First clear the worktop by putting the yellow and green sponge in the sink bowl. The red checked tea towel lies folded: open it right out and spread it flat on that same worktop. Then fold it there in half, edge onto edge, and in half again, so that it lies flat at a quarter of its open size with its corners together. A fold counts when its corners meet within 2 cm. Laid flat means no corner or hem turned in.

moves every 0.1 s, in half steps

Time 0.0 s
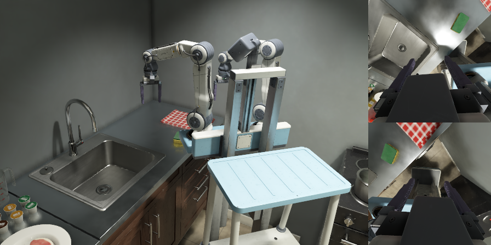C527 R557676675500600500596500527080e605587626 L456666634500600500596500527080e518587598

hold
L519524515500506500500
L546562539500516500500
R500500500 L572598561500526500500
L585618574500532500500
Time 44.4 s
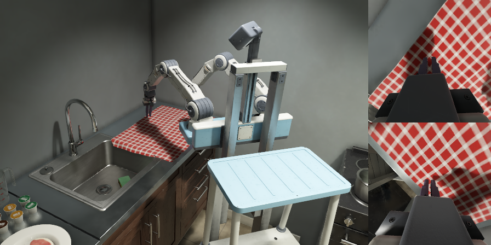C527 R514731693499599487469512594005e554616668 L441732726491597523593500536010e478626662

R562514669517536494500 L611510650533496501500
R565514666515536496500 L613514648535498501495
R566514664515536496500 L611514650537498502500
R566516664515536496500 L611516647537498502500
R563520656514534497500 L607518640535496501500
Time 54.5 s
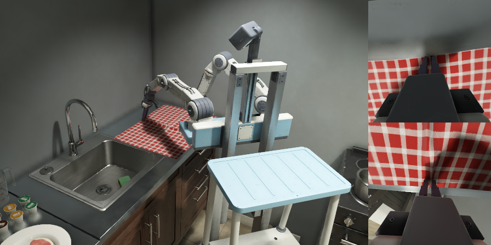C527 R525743684500600500548500588008e552614664 L432743735476596513548500588010e479649669

hold
R501506501500500500505 L501508499499500499503
hold
R501506501500500500495 L501508499499498499495
hold
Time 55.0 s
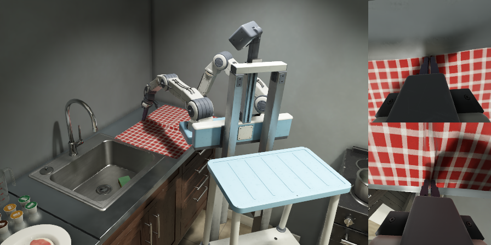C527 R525743684500600500548500588005e552614664 L432743735476596513548500588005e479649669

hold
L500510500500500500500
hold
R501506499
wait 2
R501488499 L500492497
R499468496 L500472494
R493442485496500501500 L493444482
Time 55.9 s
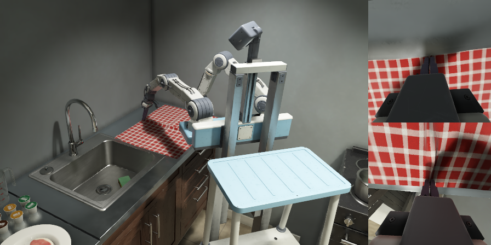C527 R525742684500600500548500588002e553613664 L432742735476596513547500588002e479648669

R483422469494500503500 L483418469501500499500
R471406452489500506500 L471404450503500497500
R462396438486500506500 L462396436504500496500
R458390428485500507500 L456390427506502497500
R456388424483498509500 L455388423
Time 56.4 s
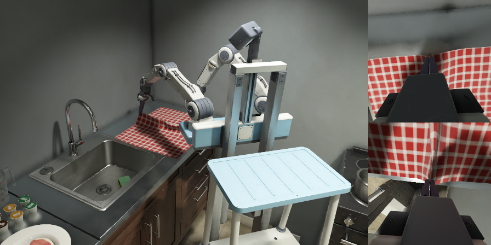C527 R521726677497600495548506588002e558601656 L427726727477596515547498588002e477628662

R455388423482498510500 L454388421504502499500
R454390421480498509500 L452388420506500497500
R452392420479500510500 L452390417506500497500
R452394417478500512500 L451392416506500497500
R451394416475500512500 L451396416507502496500
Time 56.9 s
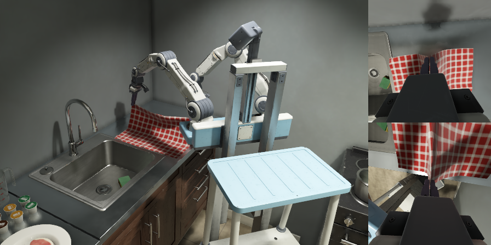C527 R511702660490598481546521586002e565591646 L417702710479596519548493587002e475610648

R448396413473500513500 L449398414508502497500
R446400412472500515500 L446400412508502497500
R445402410471500516500 L445402410510500498500
R445402407469500515500 L445404407510500498500
R445404407468498516500 L445404407511500497500
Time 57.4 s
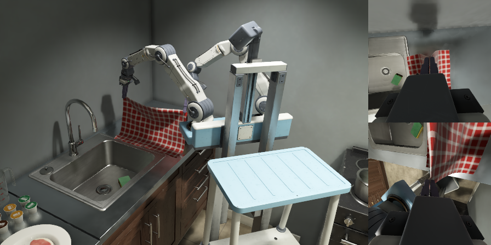C527 R502685644482592466544538581002e570587640 L408684694480595524549488586002e474599633

R443404406468498516500 L443404406511502497500
R443406406466500517500 L443404406511502497500
R443406406466500517500 L443406406511502497500
R446410412468500516500 L446412412510500498500
R461436434475500512500 L462438436508500500500
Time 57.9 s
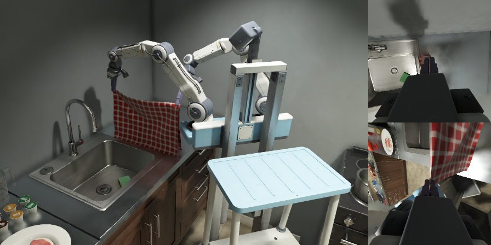C527 R490664624472579446538561570002e571585636 L396664674483593532549480585002e472594621

R478468462 L478468462
hold
hold
L500500500
hold
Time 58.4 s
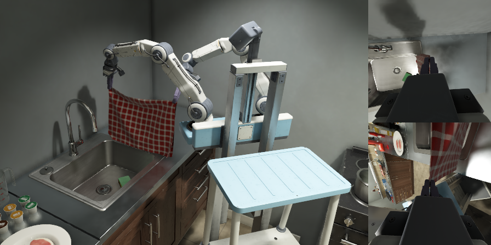C527 R487660619470574440536567565002e570585636 L393660669482592534549478584002e471594618

hold
hold
R500500500
L500500500
hold
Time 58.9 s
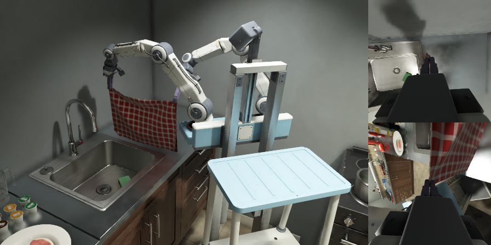C527 R487660619470575440536567565002e570585636 L393660669482592534549478584002e471594618

hold
hold
hold
hold
hold
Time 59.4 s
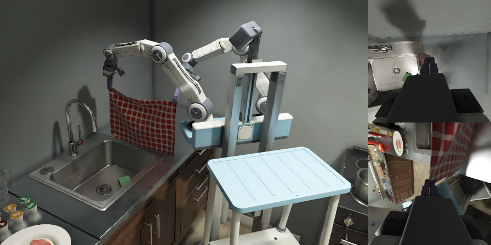C527 R487660619470575440536567565002e570585636 L393660669482592534549478584002e471594618

hold
hold
hold
hold
hold
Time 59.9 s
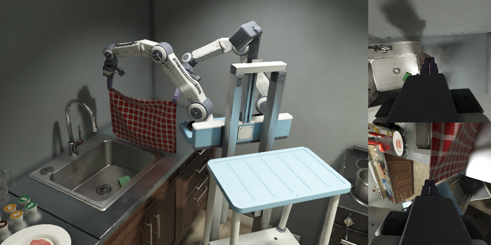C527 R487660619470575440536567565002e570585636 L393660669482592534549478584002e471594618

hold
hold
hold
hold
hold
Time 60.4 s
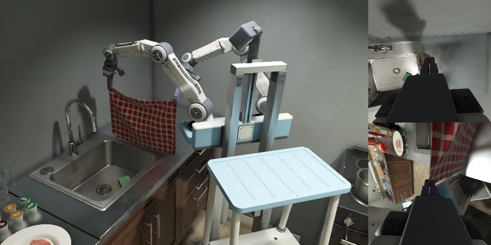C527 R487660619470575440536567565002e570585636 L393660669482592534549478584002e471594618

hold
hold
R512518520515500493500 L510516524494500500500
R523536542530500487500 L522534546490500502500
R535556565538500484500 L534556569487498502500
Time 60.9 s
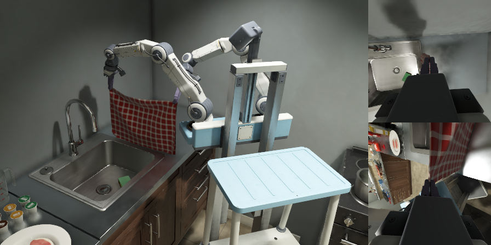C527 R488662622472579445538562569002e570585635 L394662672482593532549480585002e471594620

R542570577538500484500 L541568579486498503500
R548580586534500485500 L545578586
R551586591527500487500 L548586591492500503500
R552590593522500488500 L551590594494500503500
R554592594521500490500 L552592595494500503500
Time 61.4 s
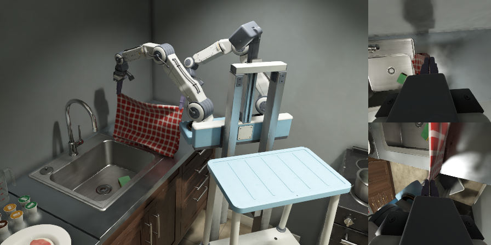C527 R496676636480590462542543580002e570586638 L401675687481595526549486586002e473598631

R554594594521500490500 L552592595494498503500
R554592594521500490500 L552592595494498503500
R554592594520500488500 L551592594496498504500
R554592594520500488500 L551592594496500504500
R554594594518500490500 L551594594496500504500
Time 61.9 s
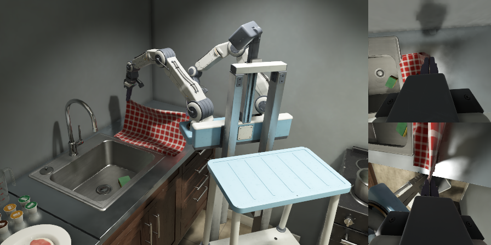C527 R507696656487596475545528585002e567590645 L412695707478595521548491587002e474607645

R552594593515500493500 L551594594497500506500
R552596593513500493500 L552594593500500506500
R551596591510500496500 L552596593502500507500
R551596591507500496500 L552596593504500507500
R551596591506500497500 L551598594504500507500
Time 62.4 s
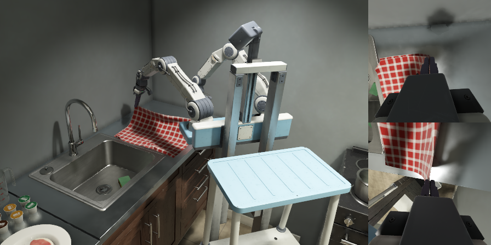C527 R517715675491598483546519587002e562598656 L422714725475595520548494587002e477622658

R552596593506500497500 L549596593504500507500
R551596591506500497500 L549596593503500508500
R551594588506500497500 L549594590504498510500
R548588586506500497500 L548588586506498511500
R544576576506500497500 L542576574510500515500
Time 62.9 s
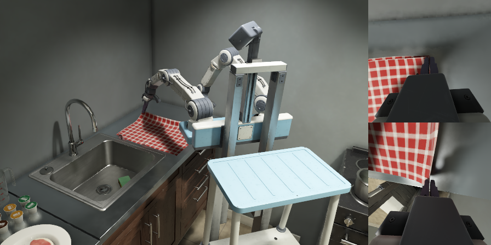C527 R526732691493599485546517587002e561611671 L431731742470593522548495588002e482644670

R536562566 L535560565512500517500
R525540543 L525538543
R513520524503500500500 L515520525507500507500
hold
hold
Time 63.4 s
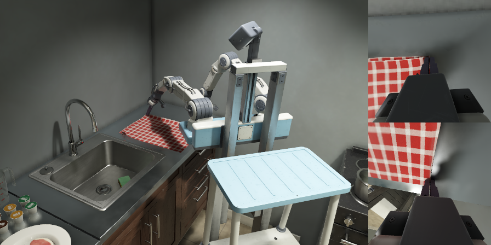C527 R531741701493599487546514587002e562617678 L436741752462589527548494587002e487654673

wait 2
R500500500
hold
R501500501500500500524 L501500501500500500524
R503500506 L503500506
R509500514500500500528 L506500514500500500522
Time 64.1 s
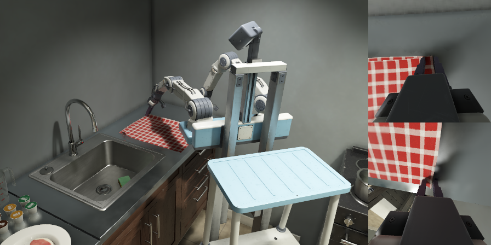C527 R531741701493599488546514587026e562617678 L437741752462588528548493587026e487654673

R516498527 L513498527
R519488535500500500504 L517488534500500500504
R517466531 L517466531
R510454521 L513454521
R506460511 L507460510
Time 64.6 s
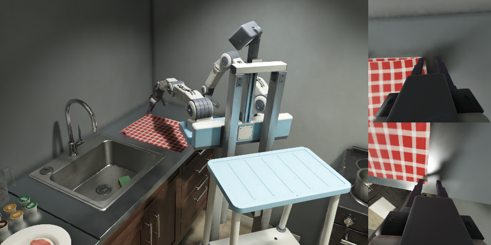C527 R534739706493599487546514587034e565616679 L439738757462589527548494587034e489660674

hold
hold
hold
hold
hold
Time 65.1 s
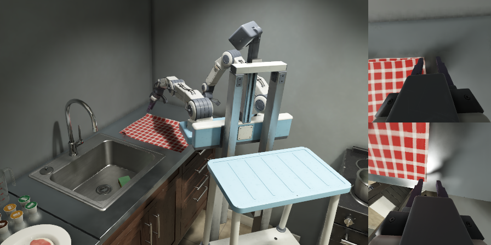C527 R535735707493599488546514587034e566614679 L440735758462588527548493587034e490659674

R496494490506500497503 L488490475494512494504
R490490482511500494500 L478480448490522487500
R484486473517500491503 L466470423487532482503
R484486471517502491500 L456470399484542479500
R484488473517502491500 L449472378480552480503
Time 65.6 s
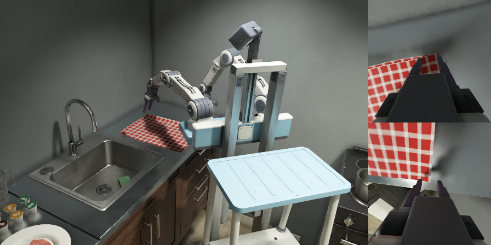C527 R533733703498600496547505588039e564611674 L435731746475593526562495578044e483645670

R487488479513500493500 L440480358474564486500
L437490347472572492500
R497496494504500499500 L435500340469578498500
L434504338469582498504
L432506337469584498500
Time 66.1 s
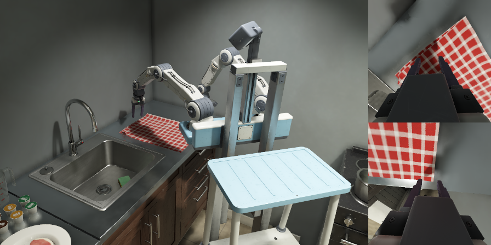C527 R531732701500600500547500588039e562609670 L422729716490598516592503540048e470631658

L432508337470584496500
L432508337472584495500
L434508338474584492500
L449510372480568492500
L468510421489542495503
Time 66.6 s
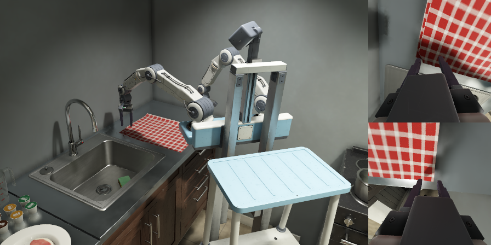C527 R531732701500600500547500588039e562609670 L410731686499600502599501487048e460629647

R500500500 L487510465494520497500
hold
hold
hold
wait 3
L511524500
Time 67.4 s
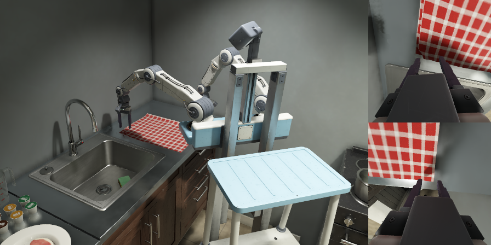C527 R531732701500600500547500588039e561609670 L409732684500600500598500482051e458630645

L521546501499500501500
L524556501
L520546503
L516536501
L511528503
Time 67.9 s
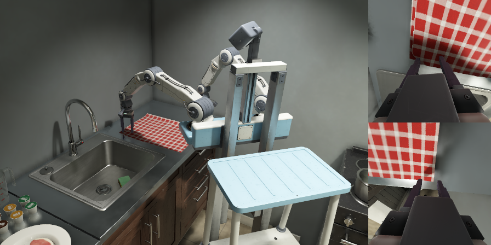C527 R531732701500600500547500588039e562609670 L412740684500600500598500482051e458633647

hold
L504510501
hold
L501502499500500500497
L501502499500500500509
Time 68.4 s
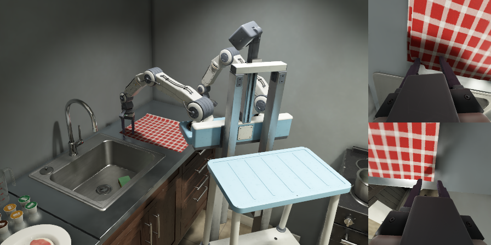C527 R531732701500600500547500588039e562609670 L413743684499600500598501482048e458634648

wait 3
L500500500
hold
hold
L500502500
hold
L497504500500500500508
L494504500
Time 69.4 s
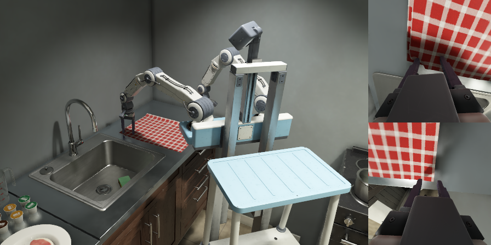C527 R531732701500600500547500588039e562609670 L413743684499600500598501482057e458634648

L492504500500500500511
L490504502
L487504502500500497507
L487504502
L487504502500500500508
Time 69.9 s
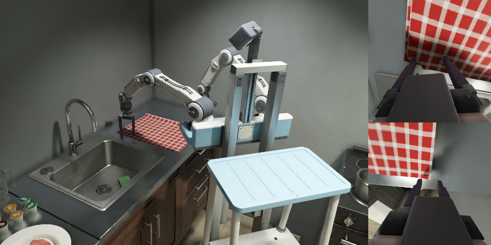C527 R531732701500600500547500588039e562609670 L411743685500600500598500482079e458636647

L487504502500500500500
hold
L492504500
hold
hold
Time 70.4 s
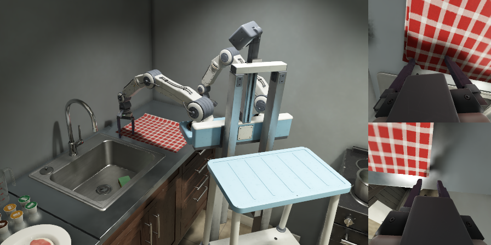C527 R531732701500600500547500588039e562609670 L410743685499600500598501482079e457637647

hold
hold
L500486500
L497472500499500499490
L480456503500500500490
L463450506500500500480
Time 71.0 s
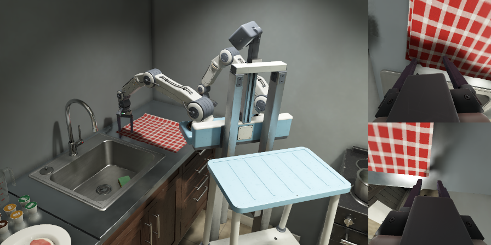C527 R531732701500600500547500588039e562609670 L408739685499600500598501482070e457636647

L462462505
L475482503
hold
hold
L500500500
hold
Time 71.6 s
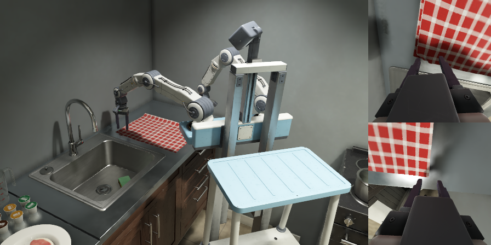C527 R531732701500600500547500588039e562609670 L404735686499600500598500482050e456638646

hold
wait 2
L497506503500478500504
L496510507501454499507
L493516510501436499500
L492516511501430499503
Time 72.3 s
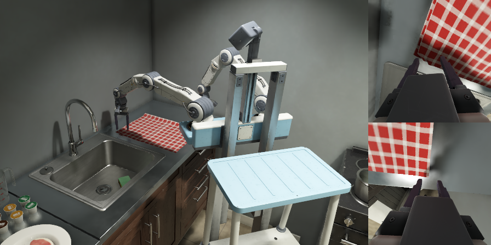C527 R531732701500600500547500588039e562609670 L403737687500600500600500505059e456640647

L492520511500430500500
L492522511500436500500
L497528509500452500500
L502530507500470500500
L514524508500484500500
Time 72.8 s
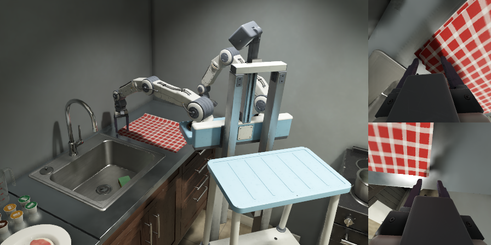C527 R531732701500600500547500588039e562609670 L402742689500600500592500539060e455646648

L523512511
L526500511
L523488511
L521484510
L520482508
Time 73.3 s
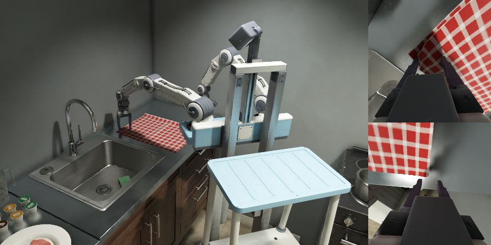C527 R531732701500600500547500588039e562609670 L407741691500600500591500541060e457644649

L516488507
hold
L504498501
hold
hold
L494498497500500500488
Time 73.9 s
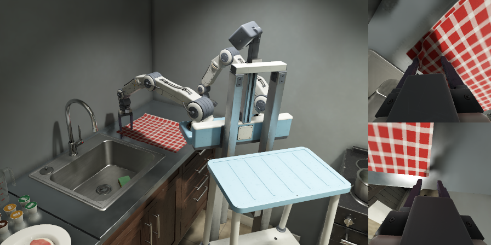C527 R531732701500600500547500588039e562609670 L409740691500600500591500541060e458641650

L490498496500500500476
L486500492
L486500492500500500488
L484500493
L484498493500500500488
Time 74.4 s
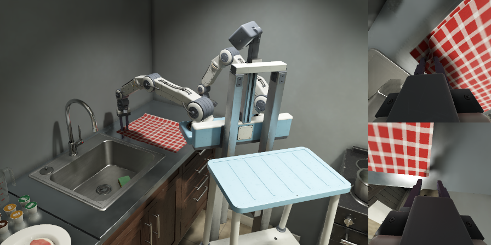C527 R531732701500600500547500588039e562609670 L406740690500600500591500541024e457643649

L484500493
L484498493500500500494
L484500493500500500494
L484498493
hold
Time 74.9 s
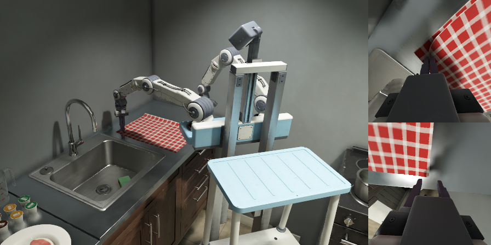C527 R531732701500600500547500588039e562609670 L403740689500600500591500541003e455645648

hold
hold
hold
L521482507
L541466515
L564462523
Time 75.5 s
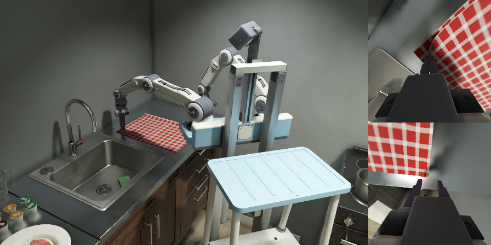C527 R531732701500600500547500588039e562609670 L405738689500600500591500541003e456642648

L575472526
L580496527
L580516527
L575536526
L568546524500500500517
